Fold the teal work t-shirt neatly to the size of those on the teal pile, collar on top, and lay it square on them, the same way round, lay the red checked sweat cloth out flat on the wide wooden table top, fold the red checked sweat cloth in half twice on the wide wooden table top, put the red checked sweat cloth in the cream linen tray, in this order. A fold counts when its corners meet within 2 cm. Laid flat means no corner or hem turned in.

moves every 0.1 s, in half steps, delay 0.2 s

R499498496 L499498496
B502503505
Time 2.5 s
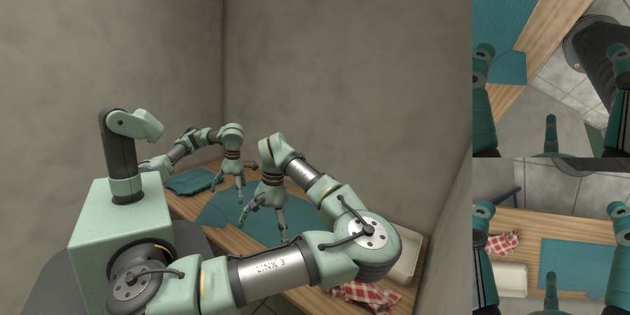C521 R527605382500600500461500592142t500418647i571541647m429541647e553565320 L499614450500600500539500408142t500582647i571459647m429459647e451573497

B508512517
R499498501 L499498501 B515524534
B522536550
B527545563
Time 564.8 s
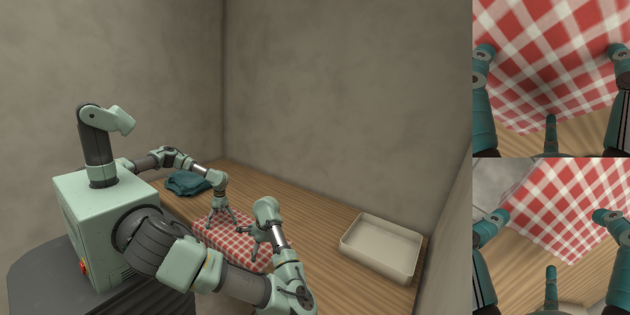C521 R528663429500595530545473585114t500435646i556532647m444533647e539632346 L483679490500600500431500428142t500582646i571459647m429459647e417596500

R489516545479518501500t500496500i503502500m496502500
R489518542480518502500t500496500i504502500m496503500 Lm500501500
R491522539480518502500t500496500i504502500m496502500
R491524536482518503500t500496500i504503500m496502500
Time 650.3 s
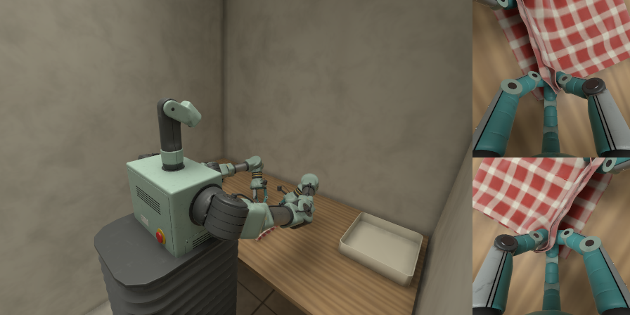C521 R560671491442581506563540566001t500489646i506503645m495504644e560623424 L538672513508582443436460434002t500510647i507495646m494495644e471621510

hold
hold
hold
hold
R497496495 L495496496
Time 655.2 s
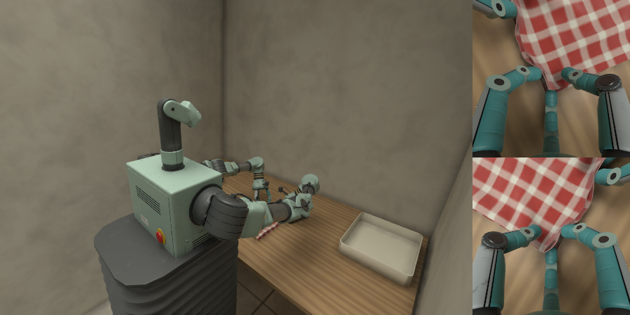C521 R563673494446584510565534568030t500477646i520512647m480512647e558620427 L542674517512584447435466432030t500523646i520488647m480488647e477616508

R512496510512500489500t500499500m499501500 L510494510512500489500m499499500
R510496510510500490500 L510494510510500490500
R510496510510500490500t500499500i501501500 L508494509510500490500t500501500i501499500
R507496508509500492500 L505494507509500492500
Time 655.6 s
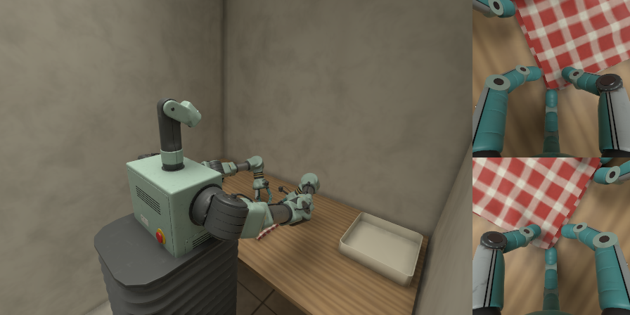C521 R566673497452586515567525570032t500476647i521512647m479512647e559621426 L544674520517586453433475430032t500524646i521488647m479488647e474618509

R505494504508500493500t500498500i502502500m498501500 L502496504508500493500t500503501i502498500m498499500
R503488500507500495500t500498500i502501500 L500490503505498494500t500502501
R503480497507500495500t500496500i503502500m496502500 L496482502505500494500t500503500i503498500m497498500
R504470495509500492500 L493470502509500492500
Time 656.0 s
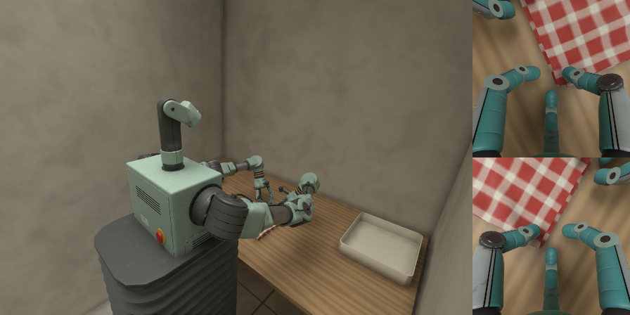C521 R568673499456588520568518571034t500475647i522513647m479513647e560622425 L546674522521588457432482429035t500526647i522487647m478487647e473619510

R503460493512500489500t500497500i503502500m497502500 L490460502512500489500t500502500i503499500m498499500
R505456491513500487500t500498500i503501500m498501500 L489454504513500487500t500503500i503499500m497499500
R505454491514500488500t500497500i504502500m497502500 L490454502513500487500t500503500i503499500m497498500
R505460491513500490500t500497500 L493460502512500489500t500504500i503498500m497498500
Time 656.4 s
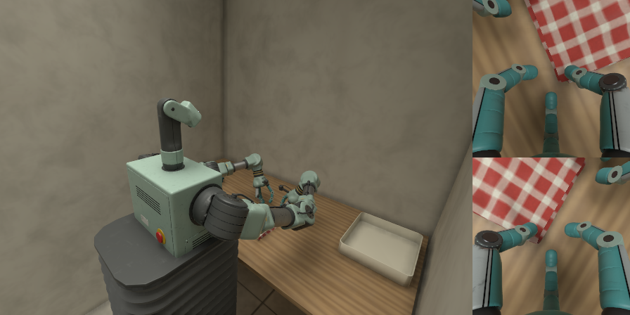C521 R569669499460589524569511572042t500471647i525515647m475515647e562623421 L546671523525589461431488428041t500528647i525485647m475486647e468621513

R505468494511500493500 L495468503510500490500
R501480496507500495500 L496480502
hold
hold
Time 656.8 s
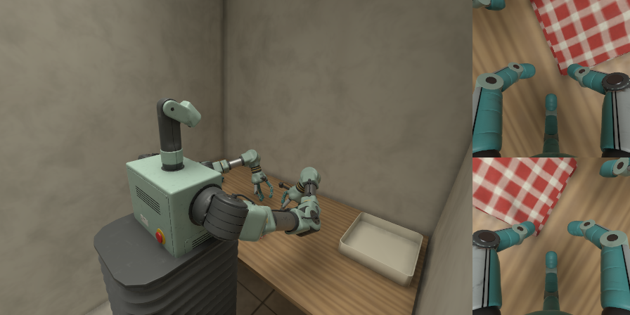C521 R570663498466589530569502572049t500467647i528516647m472516647e566625415 L545664524532589468431498428049t500533647i528484647m472484647e462622516

hold
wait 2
R501498498 L497496497
hold
hold
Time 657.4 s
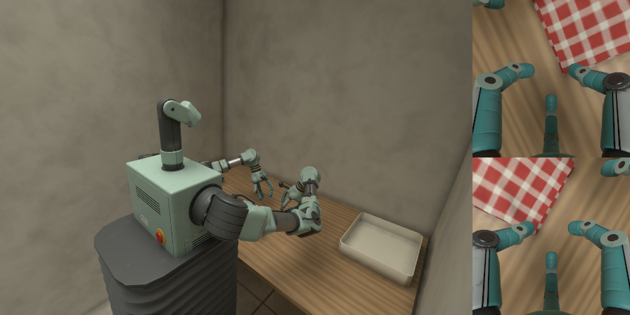C521 R570662498467589532569500572050t500467647i529517647m472516647e566625415 L545663525533589469431500428050t500533647i529483647m472484647e461622517

R498496499 L497496497
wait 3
R494496498498498499500t500498500i502501500m498501500 L493494499
R490496497497498495500t500496500i503502500m496502500 L489492501502500501500m499500500
R483496496495496491500 L482488503
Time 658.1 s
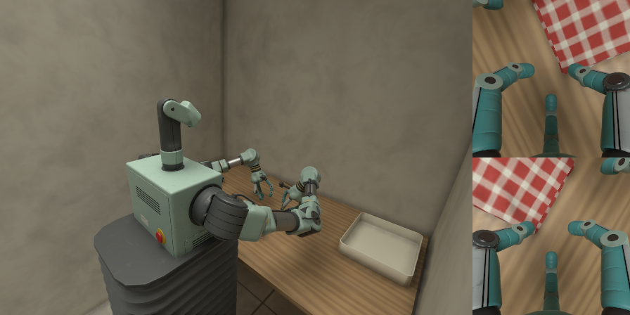C521 R570662498467589531569500572050t500467647i529517647m472517647e566625415 L545663525533589469431500428050t500533647i529483647m472484647e461622517

R475496496492494488500t500497500i503502500m497502500 L476486504503500503500
R468498495490490487500t500497500m497501500 L471482505505500504500
R462500493488488483500t500497500i503502500m497502500 L467480506505500507500t500501500i501500500m499499500
R459502493488488483500t500497500i503501500 L461478507505500507500
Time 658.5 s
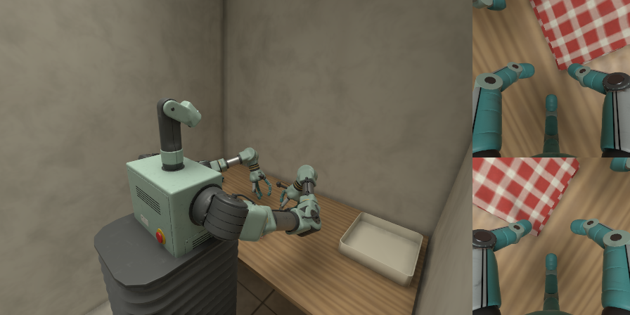C521 R568662498471592527567499574058t500463647i532519647m468519647e566624415 L542662525532590470431500428050t500533647i529483647m471484647e459622518

R461504491487488482500t500497500i503502500m497502500 L457476506505500507500
R461508491487488482500t500497500i503502500 L451476507505500507500
R461510491487488482500t500497500i503502500m497502500 L448474504507500508500e469494516
R461512491487488482500t500497500i503502500m497502500 L447474506507500508500
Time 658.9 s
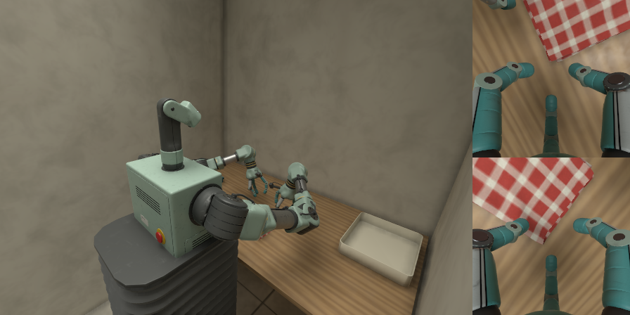C521 R562663497478596519562499579066t500459647i535520647m465521647e565624418 L536659527529592473431500428052t500534647i529483647m470483647e454621521

R461514491487488482500t500497500i503502500m497502500 L446474503507500508500
R461516491487486482500t500497500i503502500m497502500 L446476503507500508500
R462520490487488482500t500496500i503502500m497502500 L445476502507500508500t500501500i501499500
R466520491488488483500i503501500m497502500e474510523 L444478499507500508500
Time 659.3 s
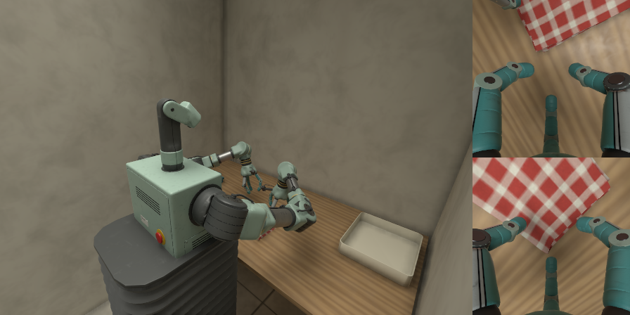C521 R556666496488599510556499583073t500455647i539523647m462522647e563623421 L527655529525594476431500427052t500534647i529483647m470483647e448619525

R468520492491490485500t500496500i503501500m497502500 L446478497507500508500
R475516493493492489500t500497500i503501500m497501500 L445478495507500508500
R482512493493494492500t500496500i503502500m496502500 L447480493507500508500m499499500
R489510494t500496500i504502500 L447480493507500508500
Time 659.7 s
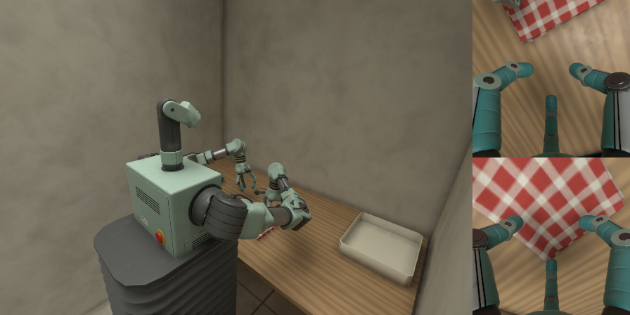C521 R550670495497600502550499587081t500451647i542524647m458525647e559624424 L518652529521596481431500427054t500535647i530483647m470483647e440616528

R495510496i504502500m497502500 L446482490507502508500
R498514496t500496500i504502500m496502500 L446480490507500508500
R500514497t500496500i503502500m496502500 L446482487507500508500t500501500i501499500
R500516497t500496500i504503500m496502500 L444482486508500509500
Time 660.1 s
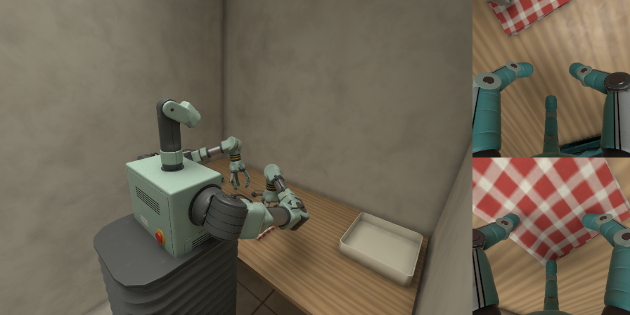C521 R549672494500600500548500588090t500447647i546526647m455526647e558625425 L508649529517597485431500428054t500535647i530483647m469482647e432613531

R500514497t500496500m496502500 L443484485508500509500
Rt500496500i504502500m496502500 L444484483507500508500e468486505
R500504497t500496500i503502500 L444486483505500509500i501500499m499500499
R500500497t500496500i504502500m496502500 L445486482505500509500
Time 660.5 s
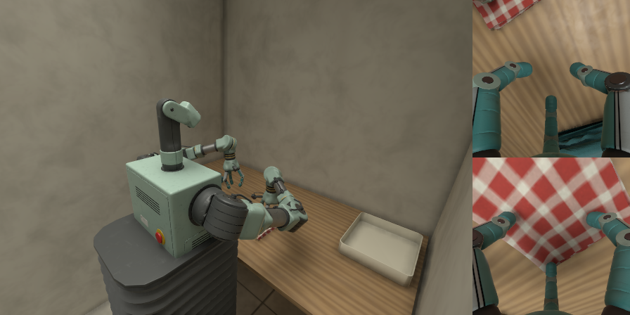C521 R549675494500600500548500588100t500442647i550529647m450529647e557627425 L499646527512599489431501427056t500536647i531482647m469482647e425609533

R500502497 L445488479507500508500t500501500m499500500
Rt500496500i504502499m496503499 L444488478507500508500
R500502497m497502499 L445488476507500508500m499499500
Rt500495500i505503500m496503500 L446488475507500508500
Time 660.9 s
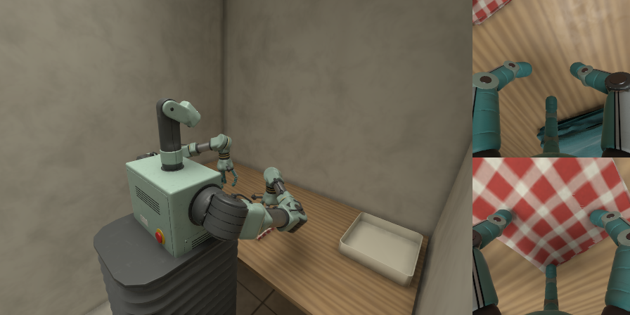C521 R549676494500600500548500588109t500437647i554531647m446531647e556627425 L489645525508599493431500427057t500536647i532482646m468482646e418606534

Rm497502500 L449490474507500508500
R501500496 L452492477505500507500
R501502496 L458494479505502507500t500501499i501499500
R501506496 L464494481503500505500
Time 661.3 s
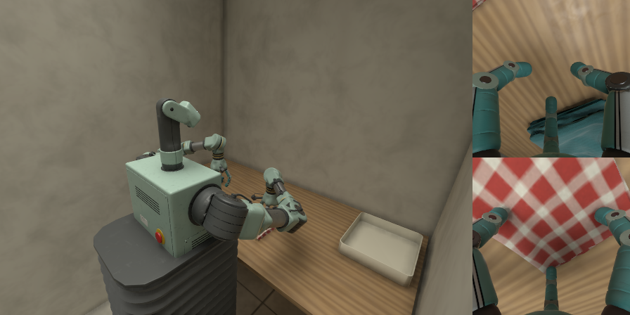C521 R549677495500600500548500588120t500432647i559534647m442534647e556628425 L480643521504600497431500427058t500537647i532482646m468481646e411602534

R500506497 L471494482503500505500t500501500
R498506496 L477494484
R498504496 L482496488502500504500e496502499
L489496491
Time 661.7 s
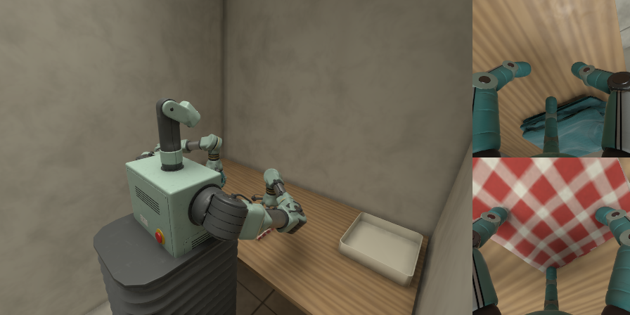C521 R549678494500600500548500588120t500432647i559534647m442534647e556629425 L474643519501600499431500427059t500538646i533481646m468481646e407599534

hold
R500500497
R500500497500500500500i499499500
hold
hold
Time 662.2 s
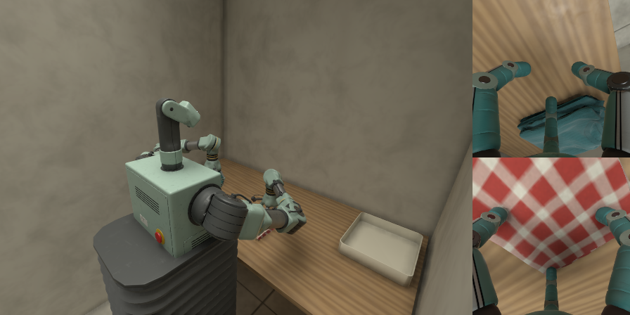C521 R549678494500600500548500588121t500432647i559534647m441534646e556629425 L472643518500600500431500427060t500538647i533481646m468481646e406599534

Rm500499500
hold
L503498497
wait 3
R498500493
R495500491t500501500m501500501
R491500485
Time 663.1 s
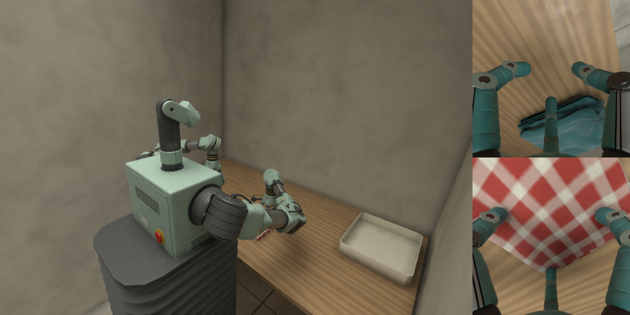C521 R549678494500600500548500588120t500432647i559534647m441534646e556629425 L472643518500600500431500427060t500538647i533481646m468481646e406599534

R487500482
R482500478
R479500475
R477500471t500499500m502498501
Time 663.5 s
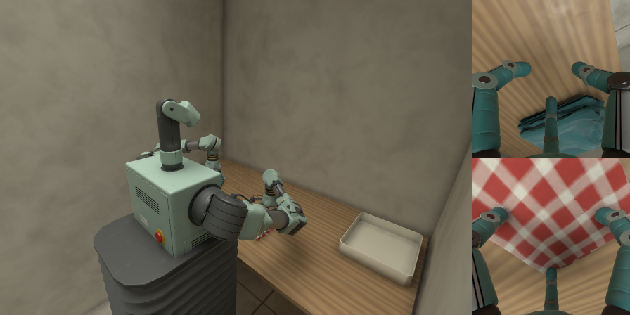C521 R547678493500600500548500588121t500433647i559534647m440535647e556629424 L472643518500600500431499427060t500538647i533481646m468481646e406599534

R474500469499498502500i500499500m502497500
R471500466
R471500466
R472500465m502498500e505512484
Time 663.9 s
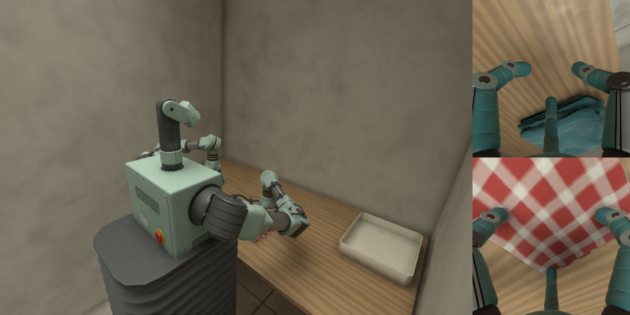C521 R544678490500600500548500588120t500432647i559534647m441535647e558630421 L472643518500600500431500427060t500538647i533481646m468481646e406599534

R472500465
R472500465
R471500466i500499500
R469500465500498500500
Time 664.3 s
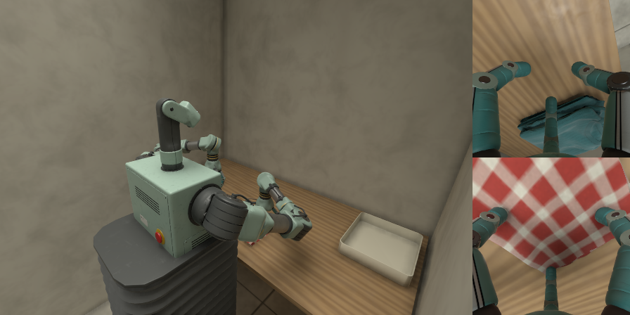C521 R539678485500600500547500588119t500432647i559534647m442533646e560631418 L472643518500600500431499427060t500538647i533481646m468481646e406599534

R471500466m500499501
R471500466
R471500466m500500501
R469500465e502508488
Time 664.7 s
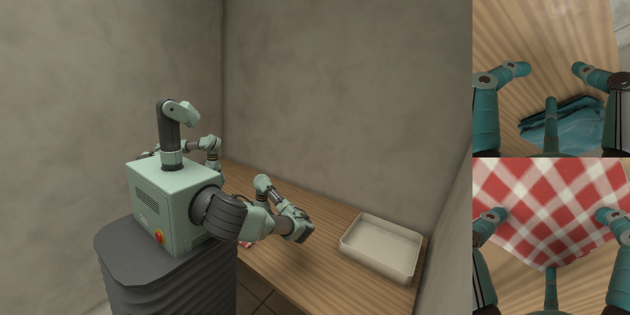C521 R534678480501600500547499588119t500432647i559534647m442533646e561632416 L472643518500600500431499427060t500538647i533481646m468481646e406599534

R469500465e502510488
R472500465499498502500m502499500
R472500465
R472500465
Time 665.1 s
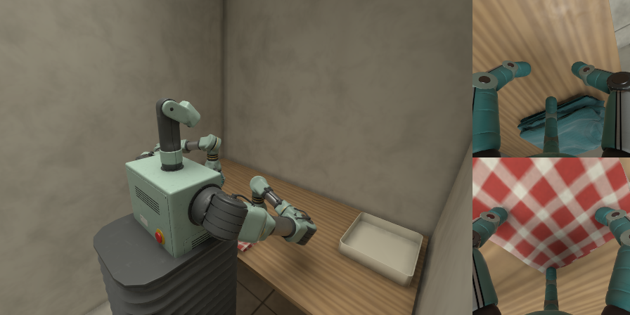C521 R529678475501600500546499589121t500432647i559534646m440534647e562632414 L472643518500600500431499427060t500538647i533481646m468481646e406599534

R471500466
R471500466t500499499
R471500466m501498500
R472500467e499508494
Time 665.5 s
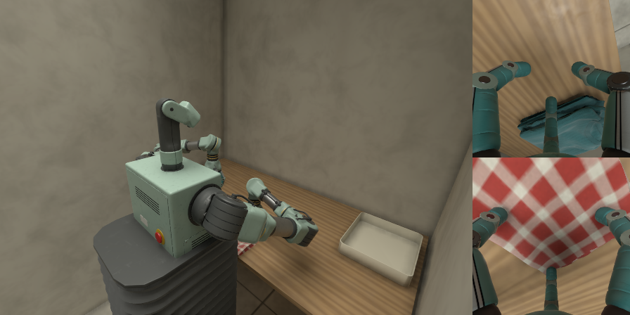C521 R525678470501600500546500589120t500432647i559534646m441534647e563632412 L472643518500600500431499427060t500538647i533481646m468481646e406599534

R475500470
R480500474499498502500t500500501i500499500
R483498479
R487500482
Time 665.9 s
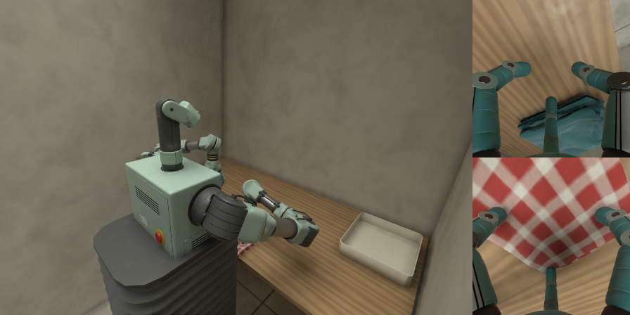C521 R520678465500600500546500589120t500431646i559534646m441534646e564632412 L472643518500600500431500427060t500538647i533481646m468481646e406599534

R488500486t500501500
hold
Rm501499501
hold
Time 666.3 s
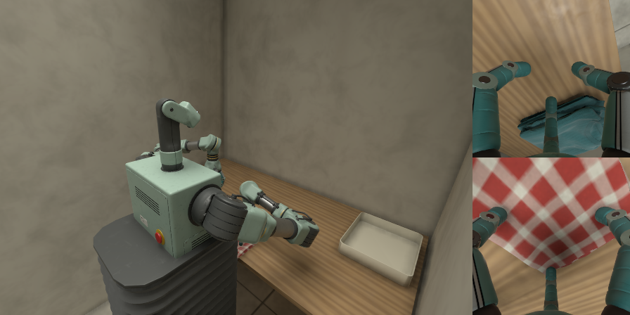C521 R517678462500600500545500589120t500432647i559534646m441534646e564632411 L472643518500600500431499427060t500538647i533481646m468481646e406599534

hold
Rm502499501
R500496497
R501490496t500499500
R501482496
R503472497i499500500
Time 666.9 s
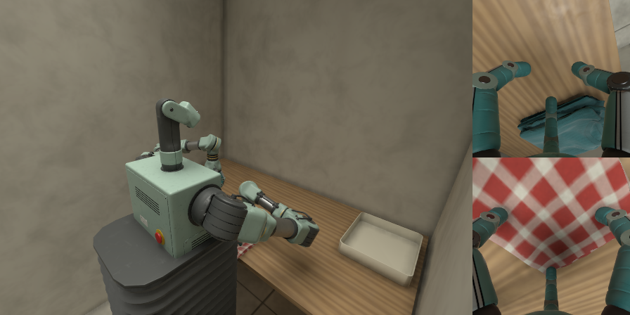C521 R517678462500600500545500589120t500432647i559534646m441534647e564632412 L472643518500600500431500427060t500538647i533481646m468481646e406599534

R501464498i500501500m500500499
R501466498m499501499
R503472497503500500500t500502500i498499500m499500499
R507480495504502498500t500506501i492496501m505497501e505492497
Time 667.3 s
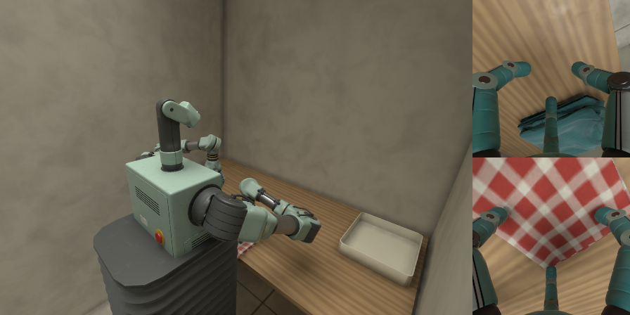C521 R517674462500600500545500589119t500432647i559534646m443533647e565628413 L472643518500600500431499427060t500538647i533481646m468481646e406599534

R512482492507504495500t500501500i499499500m501499500e509496489
R519482489511506493500t500504501i495497501m506497501
R527480486513508490500t500502500i499500500m501499500
R537476483517510488500t500502500i495497500m503498500
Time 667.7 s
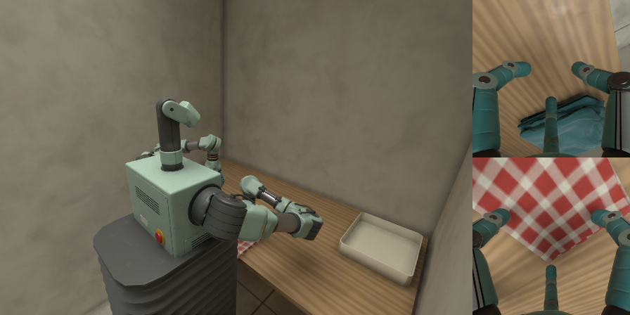C521 R518671461502600502546497589113t500435647i555532647m444532647e567626413 L472643518500600500431499427060t500538647i533481646m468481646e406599534

R542476483518512487500t500499499i500500499m500500499
R545478482521512486500t500500499i499499500m501500500
R546480481521512486500t500506500i494496500m506497500
R549482480521512486500t500502500i499500500m500500499e520504452
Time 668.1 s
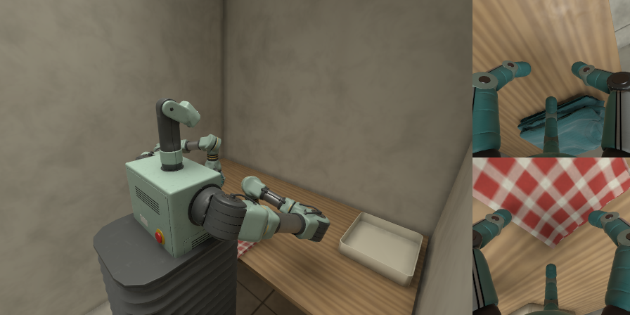C521 R525667459509599511551486585107t500437647i552530647m447530647e571623408 L472643518500600500431500427060t500538647i533481646m468481646e406599534

R551484482521512486500t500504500i495497500m505497500e519508448
R552486480521512486500t500500499i501501500m500500499e515512446
R553488481520512485500t500504500i499499500m502499500e517512444
R556490481520512485500t500502500i496498500m504498500e514514442
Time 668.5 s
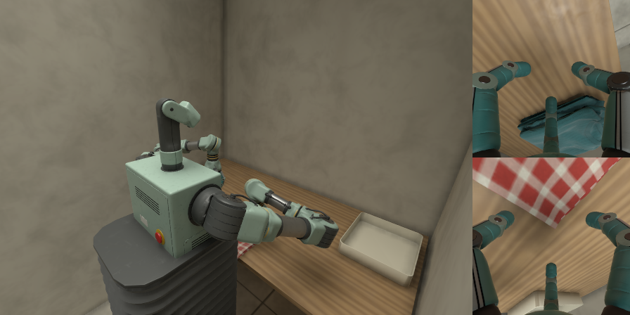C521 R533665457518596523555471579099t500441647i548528647m451529647e574622400 L472643518500600500431499427060t500538647i533481646m468481646e406599534

R556494481520512485500i499499500m502499501e509522438
R558496482521512486500t500501500i498499500m503498500
R558498482521512486500t500506500i494496500m507496500
R554500484518510487500t500504500i499499500m501499500
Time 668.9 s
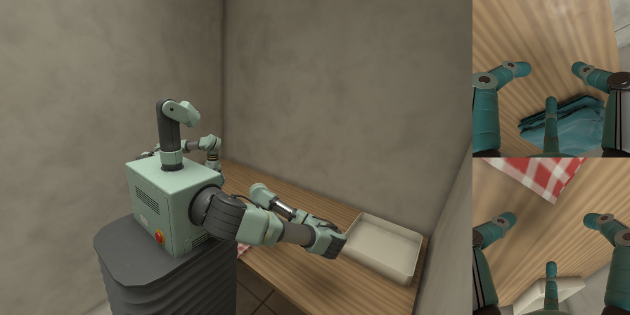C521 R543663454528591532557458571094t500443646i547527647m453527647e577624391 L472643518500600500431499427060t500538647i533481646m468481646e406599534

R547500486516510487500t500503500i495497500m504498500
R537500489513508490500t500501500i500501500m499500500
R525500492t500503500i496498500m503498500
R515500494505502497500t500502500i501501500m499501500
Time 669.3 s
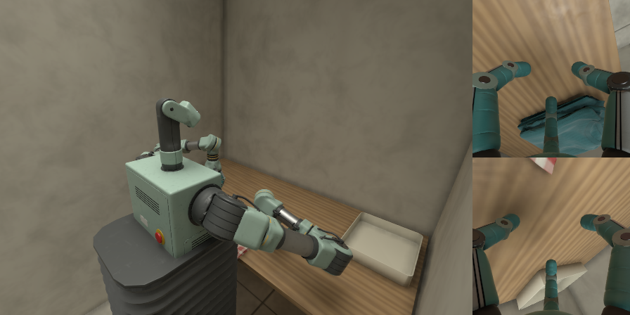C521 R552664452536585539557447562085t500448646i543524647m457525647e577629380 L472643518500600500431500427060t500538647i533481646m468481646e406599534

Rm499501500
R501498498
hold
hold
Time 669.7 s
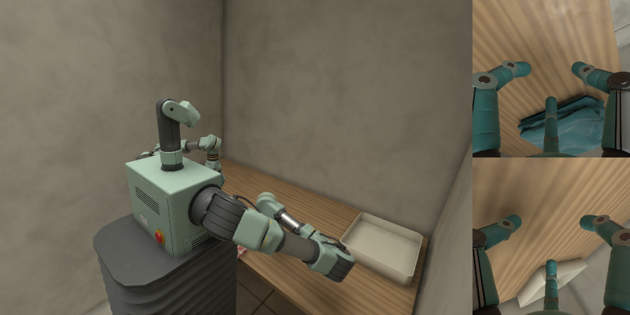C521 R555664451539583541557444560084t500450646i543525647m457525647e577630375 L472643518499600500431499427060t500538647i533481646m468481646e406599534

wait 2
B496503500
B488511500
B477520500
B468529501
